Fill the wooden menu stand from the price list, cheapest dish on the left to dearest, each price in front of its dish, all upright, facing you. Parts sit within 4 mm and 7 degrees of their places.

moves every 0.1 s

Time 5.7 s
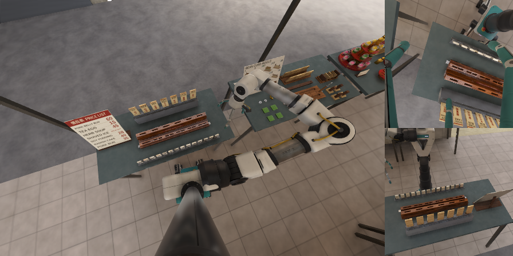C569 R567692345500600500402500481175t500404700i583548700m417548700e632614287

R499500499
B498504500
B495514500
B489528500
R493499496 B484542500
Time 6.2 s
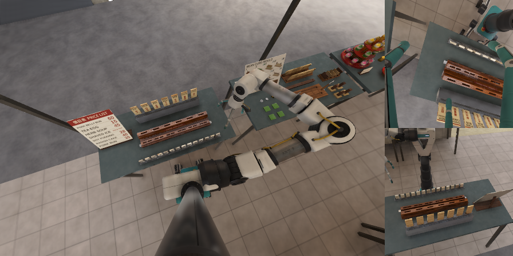C569 R563693344499600499402499481175t500404700i583548700m417548700e628613286

B480552500
B478558500
B478558500
B479553500
B482545500
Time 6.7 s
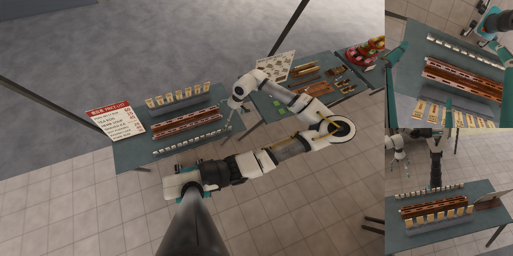C569 R566692345501600500402501481175t500404700i583548700m417548700e635612289

B486535500
B491522500
hold
hold
hold
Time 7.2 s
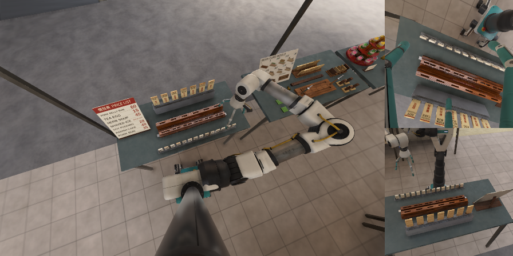C569 R569692346500600500402500481175t500404700i583548700m417548700e636615287

hold
hold
hold
hold
R495499498
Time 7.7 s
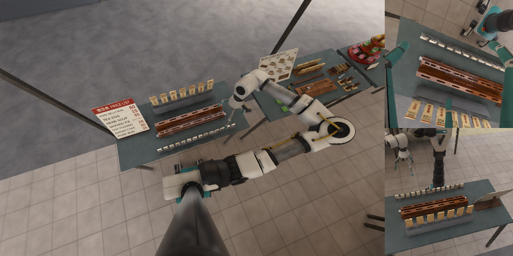C569 R566692345500600500402500481175t500404700i583548700m417548700e632614287

hold
hold
hold
hold
hold
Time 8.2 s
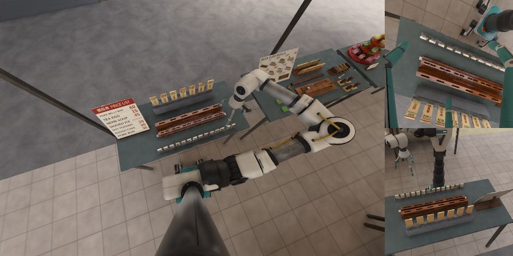C569 R567692345500600500402500481175t500404700i583548700m417548700e632614287

hold
R499501499t500503500i497499500m503499500
R499502499t500509500i492496500m508496500
Rt500512500i490494500m510494500
Rt500511500i491494500m509494500
Rt500511500i491494500m509494500
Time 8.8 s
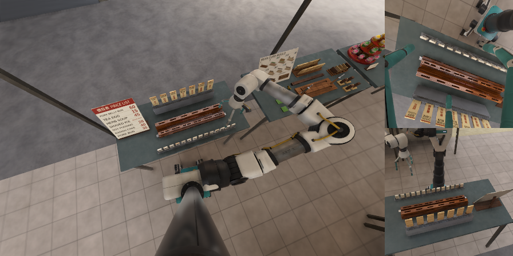C569 R567693346500600500402500481154t500417700i572542700m428542700e633614287

Rt500511500i491495500m509495500
Rt500511500i490495500m509495500
Rt500511500i490495500m510495500
Rt500511500i490494500m510495500
Rt500511500i491494500m510494500
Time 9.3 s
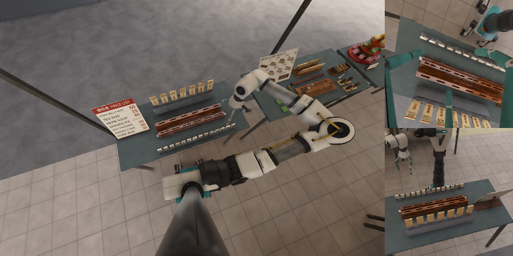C569 R567693346500600500402500481118t500435700i557533700m443533700e632614287

R498501498t500511500i490494500m510494500
R497501497t500511500i490494500m510494500
Rt500511500i490494500m510494500
Rt500512500i490494500m510494500
Rt500512500i490494500m510494500
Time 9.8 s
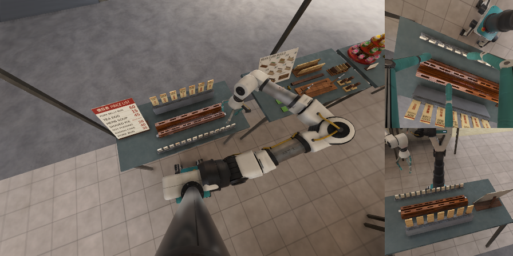C569 R566693345500600500402500481081t500454700i541524700m459524700e632614287

Rt500512500i489494500m510494500
Rt500512500i489494500m511494500
Rt500512500i489494500m511494500
Rt500506500i495497500m505497500
Rt500504500i495497500m505497500
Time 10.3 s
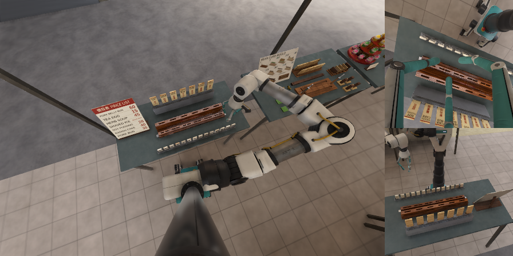C569 R566693345500600500402500481045t500472700i526515700m474515700e632614287

R500501499t500504499i495497499m505497499
R503503500500498500500t500501500i499499500m501499500
R509507502501495500500i499500500m501499500e508512493
R517513504501491500500e512517489
R524520505502486501500e515525486
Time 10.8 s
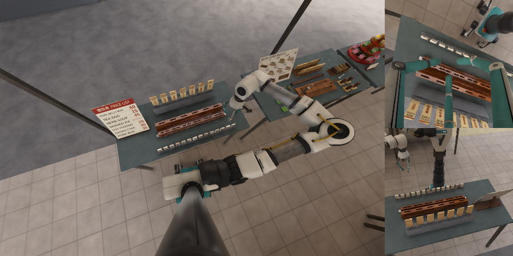C569 R569694346500600500403500477040t500474700i523513700m477513700e634616286

R529528505502482501500e518532483
R532536506502477501500e519539483
R533544506502472500500e519545484
R530551505501467500500e517550488
R525558504501463500500e515556491
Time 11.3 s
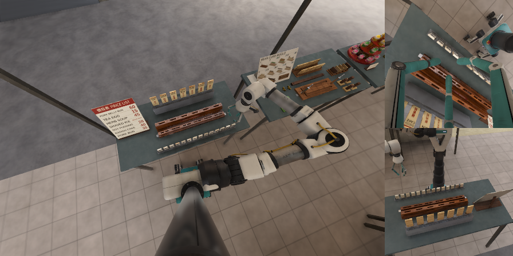C569 R581708349498600502414499449039t500474700i522513700m477513700e640629280

R517563504501459500500e511558496
R508567504501455500500e507560502
R498568504501452500500
R490567504501451499500
R483563504501451498500e495546516
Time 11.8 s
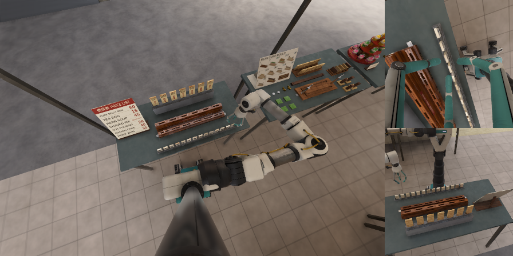C569 R585730350496600501451499413039t500474700i522513700m477513700e642653281

R479558503501452498500e492541518
R477551504501454498500e490531521
R476544504501458498500e489527521
R478536503501464498500e490521518
R482527502501471498500e491516515
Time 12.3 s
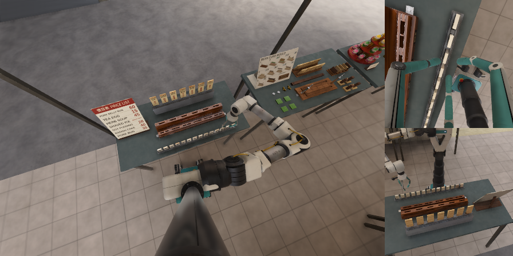C569 R577752352498600500514500401039t500474700i522513700m477513700e639667289

R487519501501479498500e493510511
R492511501e496503507
R495506500500494499500e499502502
Re500498501
hold
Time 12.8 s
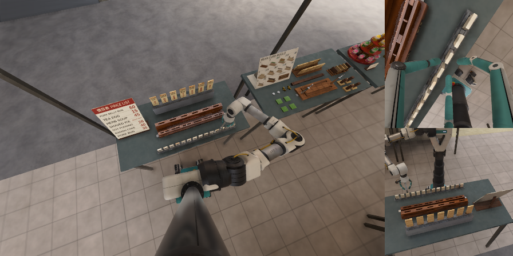C569 R574757353500600500532500405039t500474700i522513700m477513700e637670292

hold
hold
hold
R499511499
R499523499501500500500
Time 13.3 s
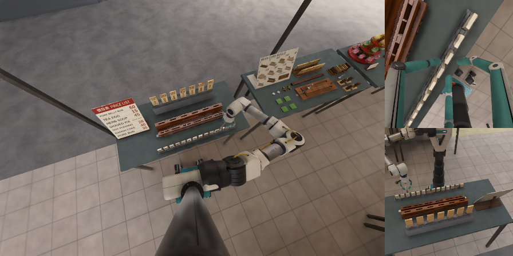C569 R574758353500600500532500405039t500474700i522513700m477513700e637670293

R499536498
R499543498
R500541498
R500533499
R499522499
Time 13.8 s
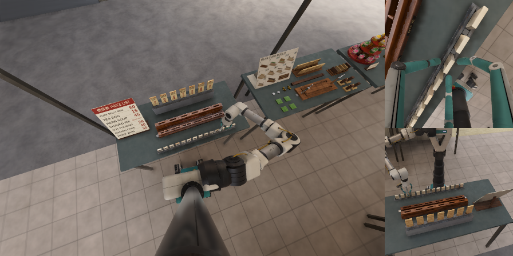C569 R574772353500600500532500405039t500474700i522513700m477513700e635675293

hold
hold
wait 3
Rt500502501i498499501m502499501
hold
Rt500502501i498498501m502499501
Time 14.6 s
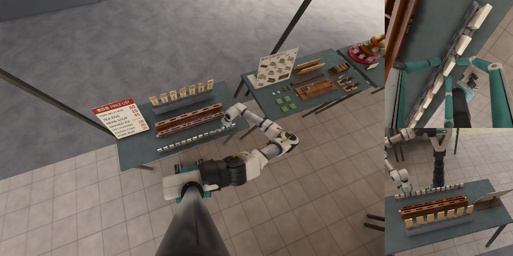C569 R574774353500600500532500405036t500475701i521513700m479512700e635676293

Rt500504500i497498500m503498500
Rt500504500i496498500m504498500
Rt500505499i496498499m504498499
Rt500505499i496498499m504498499
Rt500504499i496497499m504498499
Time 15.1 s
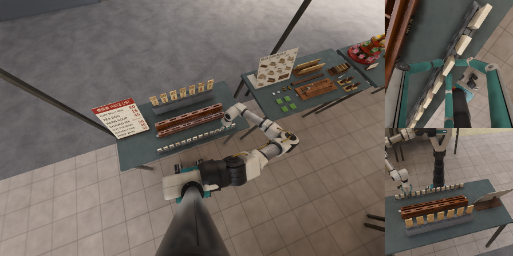C569 R574774353500600500532500405025t500481700i516510700m484510700e635676293

Rt500504500i497498500m503498500
Rt500503500i497498500m503498500
Rt500503500m503498500
Rt500504500i498499500
Rt500504499
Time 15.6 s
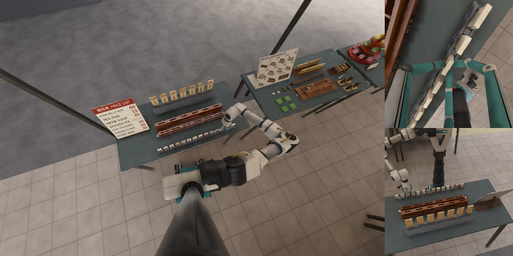C569 R574774353500600500532500405015t500486700i512507700m488507700e635676293

Rt500505499
R499498499i498498499m502498499
R499488499i497496499m503497499
R498477501m503496499
R490468509i498494499m503495499
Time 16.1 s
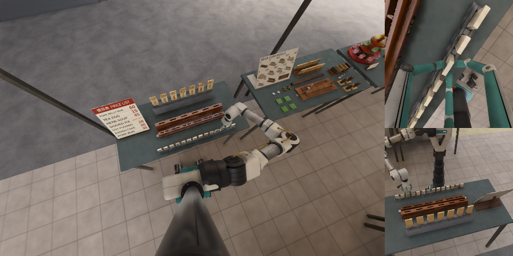C569 R574772353500600500532500405013t500488700i512507700m489507700e635675293

R480466520
R467471534
R459478545
R453484551
R451488553
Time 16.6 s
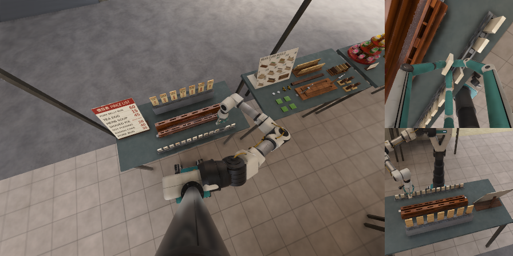C569 R565762364500600500532500405013t500487700i512506700m489506700e627682304

R453493550
R459499543
R470507531
R481513519
R491512509
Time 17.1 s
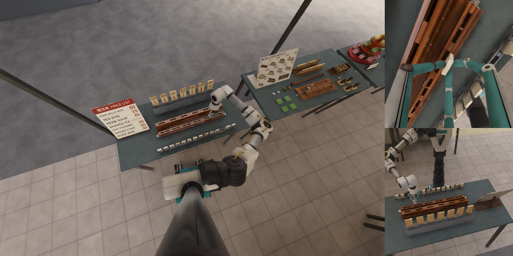C569 R549761381500600500532500405013t500487700i512506700m489506700e612689318

R496508503
hold
hold
hold
hold
R498503499500502500500
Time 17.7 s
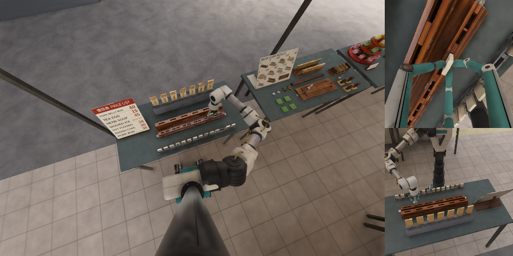C569 R549763383500600500532500405013t500487700i512506700m489506700e611690319

R498505499500503500500
R498509499
R498512499
R499513498
R500513497
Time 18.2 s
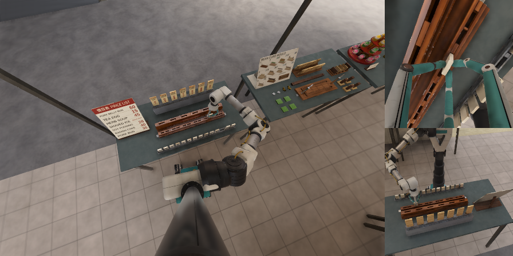C569 R548766383500600500530500405013t500487700i512506700m489506700e610691319

R500510497
hold
hold
hold
hold
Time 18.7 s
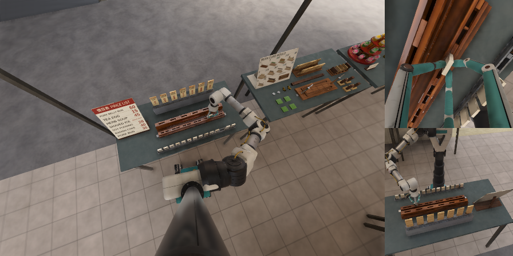C569 R548769382500600500530500405013t500487700i512506700m489506700e610692318

R499501499t500503499i499501500m500500499
R499503499t500501500i500501500m500500499
Rt500499500i501500500m499500500
Rt500498500m499500500
Rt500498500i502500500m498500501
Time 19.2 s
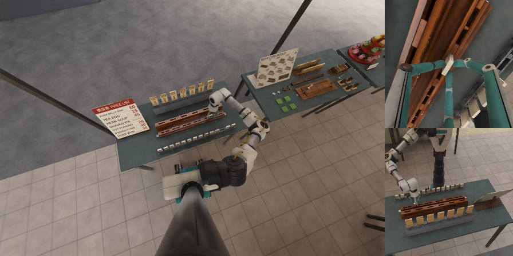C569 R548770382500600500530500405016t500485700i513507700m488507700e610692318

R499499499t500497500i503501500m497501500
R499493499t500495500i505503500m495503500
R500485497t500491499i508505499m492505499
R503475491t500491499i508505499m492505500
R506470482
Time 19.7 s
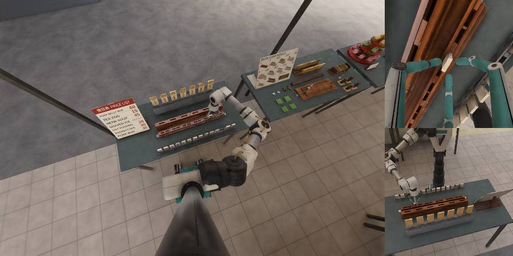C569 R549765381500600500530500405037t500474700i522512699m479512699e611691318

R512474467500499500500t500498500i502502500
R518482452
R523493441
R525501436
R525510436499499500500
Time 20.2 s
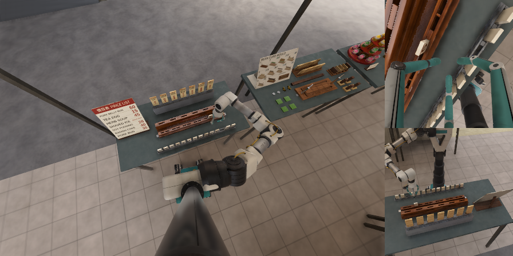C569 R556760363500600501531501405040t500473700i523513699m477513700e623685308

R523518440
R517528453
R511535467499499500500
R505536482
R502531492
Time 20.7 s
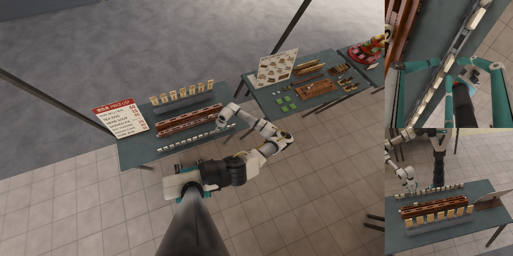C569 R562771348500600500532500405040t500473700i523513699m477513700e632681297

R500520496
R499511498
hold
hold
hold
hold
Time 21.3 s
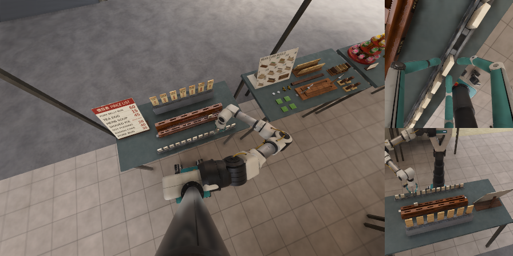C569 R562775348500600500532500405040t500473700i523513699m477513700e631682297

Rt500502501i498499501m502499501
hold
Rt500502501m502498501
Rt500503500i497498500m503498500
Rt500504500i497498500m504498500
Rt500504499i497498500m504498499
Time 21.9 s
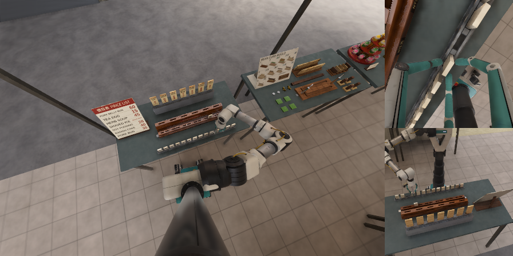C569 R562775348500600500532500405030t500479701i519511700m482510701e631682297

Rt500504499i497498500m504498499
Rt500504500i497498500m504498500
Rt500503500i496498500m503498500
Rt500503500i496498500m503498500
Rt500504499i496498499m503498499
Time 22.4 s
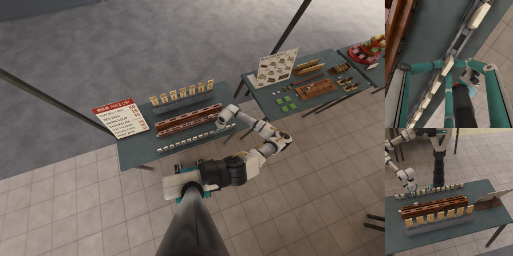C569 R562774348500600500532500405019t500483700i514508700m487508700e631682297

hold
Rt500504500
hold
R499498499i499499500
R500488499i498498500m501498500
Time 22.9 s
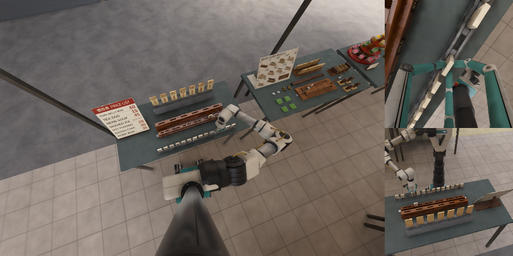C569 R562774348500600500532500405014t500487700i512508700m488507700e631682297

R501476502i498497500
R506467514m502497500
R512465530i499496499m502497499
R519470548m502497499
R524478560
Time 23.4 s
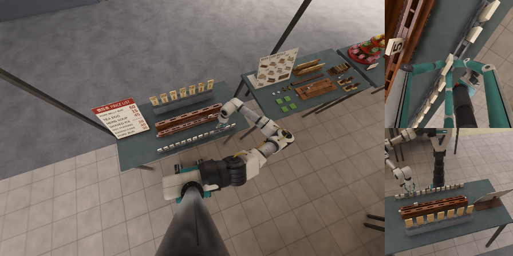C569 R566763358500600500532500405014t500486700i512506700m489506700e632679298

R526485568
R525490570
R520497569
R513503564
R505509551
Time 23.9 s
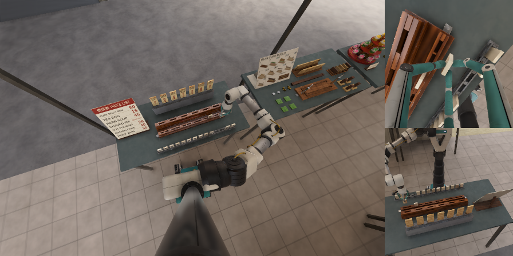C569 R574761384499600499532499405014t500486700i512506700m489506700e624683308

R498512537
R496510521
hold
hold
hold
R499501499501500500500
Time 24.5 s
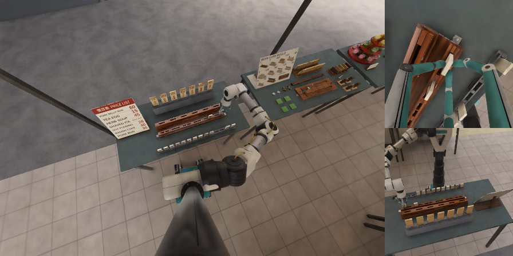C569 R574763391500600500532500405014t500486700i512506700m489506700e618686314

hold
hold
R500502499
R500504500500501500500
R500508500
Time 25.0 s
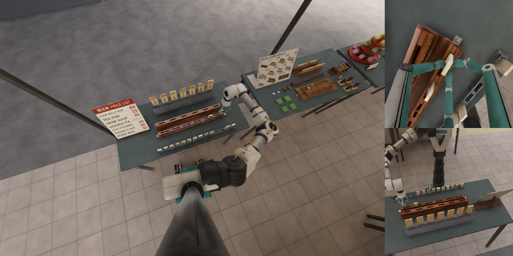C569 R574764392500600500532500405014t500486700i512506700m489506700e618686314

R499511499
R499513498500501500500
R499513497
hold
hold
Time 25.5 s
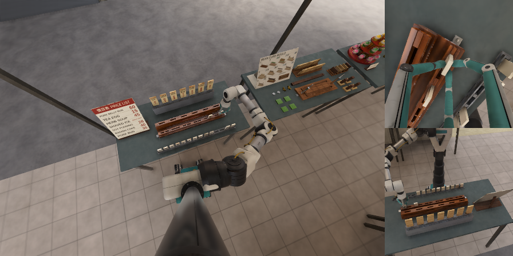C569 R574769391500600500531500405014t500486700i512506700m489506700e618687313

R499502498
hold
hold
hold
R499501499i500501500m500501500
R499503499t500501500m500501500
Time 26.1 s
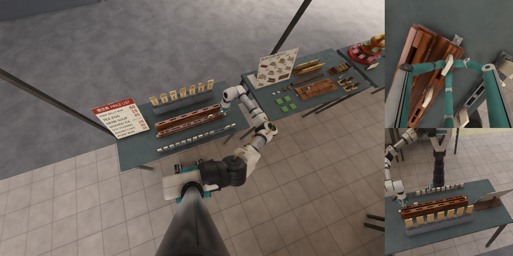C569 R574769391500600500531500405014t500486700i512506700m489507700e618687313

Rt500499500
Rt500498500i501499500m499500500
Rt500497500i502500500m498500500
R500499498t500497500i503501500m497501500
R500492498t500495500i505503500m495502500
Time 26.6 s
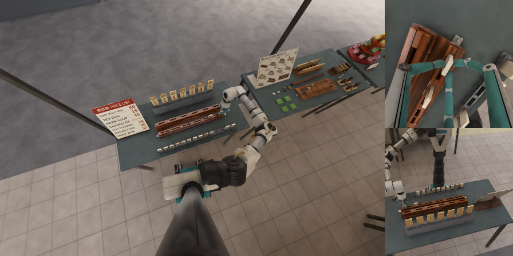C569 R574770391500600500531500405019t500483701i514507700m487508700e617688313

R501484497t500491500i509505500m491505500
R505474492t500491499i508505500m491505500
R512470484t500495499
R524474471
R535482458500499500500
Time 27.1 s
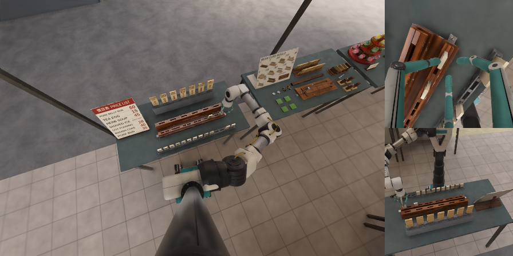C569 R577761387500600500531500405040t500473700i523513700m477513700e622683310

R543493449
R546500446
R545509446m501500500
R542516449
R533527458500499500500
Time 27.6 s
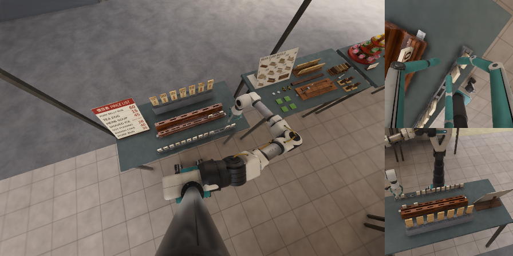C569 R594762368500600501531501405040t500473700i523513700m477513700e637671292

R523535470
R513536483
R506532492
R502521496
hold
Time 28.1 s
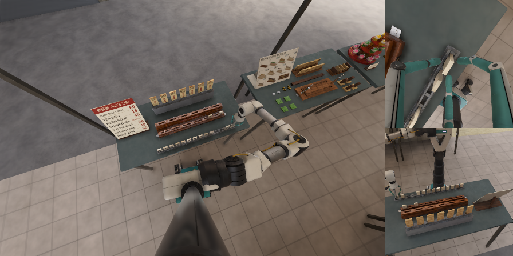C569 R600774361500600500532501405040t500473700i523513700m477513700e639669287

hold
hold
hold
Rt500502501i497499500m502498500
hold
Rt500502501m502498501
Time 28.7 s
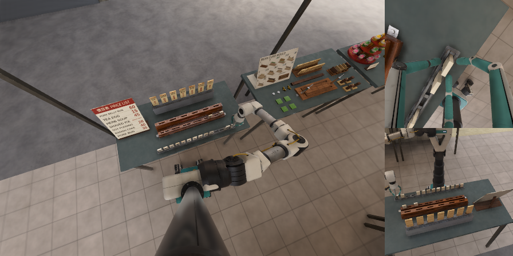C569 R600775361500600501532501405036t500475700i521512700m479512700e639669287

Rt500504500i497499500m503499500
Rt500504500i497499500m503499500
Rt500504500i497498501m504498500
Rt500504499i497498500m503498500
Rt500505500i497498500m503498500
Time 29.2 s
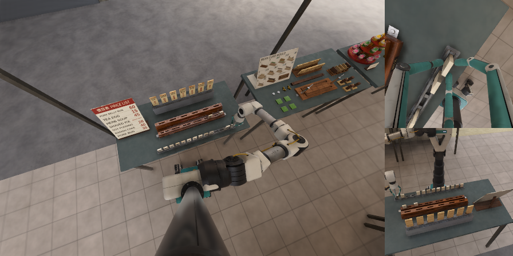C569 R600775361500600501532501405026t500481700i517510700m483510700e639669287

Rt500504499i496498499m504498499
Rt500504499i496498499m504498499
Rt500504499i496498499m503498499
hold
Rt500503500m501499500
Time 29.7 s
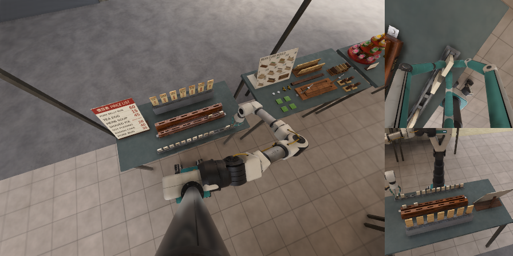C569 R600775361500600501532501405015t500486699i512508699m487508699e639669287

Ri499498500m502498500
R499498499i499497500
R499488499t500502500m502498500
R499475500i499496500m502498500
R497461504
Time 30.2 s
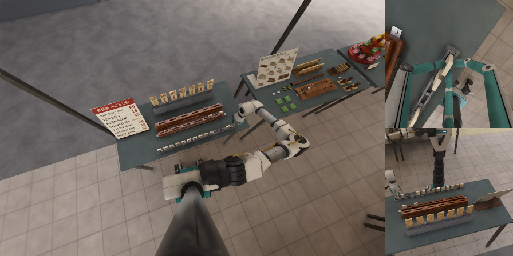C569 R600770361500600501532501405014t500486700i513506700m488507700e639668287

R495454508i498497500m502497499
R489460516i497498499
R480471521499500500500
R463481518
R447485513
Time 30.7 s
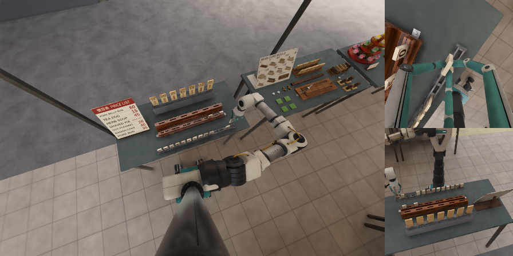C569 R593758367499600500532500405013t500486700i512506700m489506700e637668290

R435486504
R429485497
R427485493e478520530
R426485491
R426488492
